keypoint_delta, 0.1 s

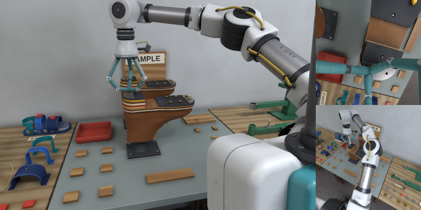R -108 254 706, 0 100 0, -3 0 -100, 0, tips 0 -5 166, 6 3 166, -5 3 166. Base. Camera 485, 0 38 93, 100 0 0

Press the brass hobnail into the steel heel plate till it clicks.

R514489511501500505501500496t500503499i495497499m505497499 B500500500
